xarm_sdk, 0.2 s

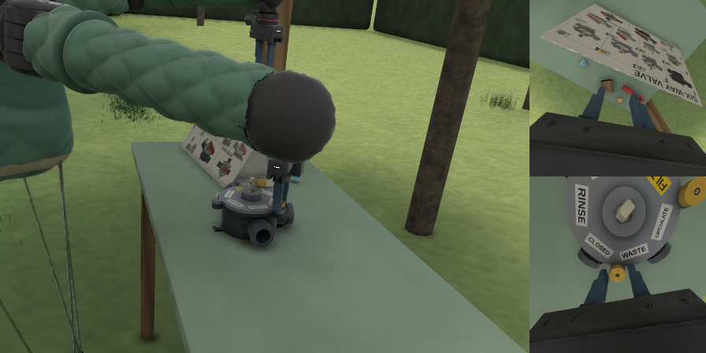R 551 -405 101, 1 1 -100, 83 55 1, 35. L 810 32 343, 0 0 -100, 0 100 0, 43. Base. Camera -204 -1248 596, 60 72 -36, 79 -61 9
right.set_servo_cartesian([551.0, -404.7, 100.8, 179.5, 0.0, 123.7])
right.set_gripper_position(272)
left.set_servo_cartesian([810.2, 31.5, 342.8, -179.9, 0.0, 179.9])
left.set_gripper_position(334)
base.move(0.0, 0.0, 0.0)

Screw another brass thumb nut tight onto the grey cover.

right.set_servo_cartesian([550.8, -404.8, 101.2, 179.8, 0.3, 152.5])
left.set_servo_cartesian([810.3, 31.6, 342.9, -179.9, 0.0, 179.9])
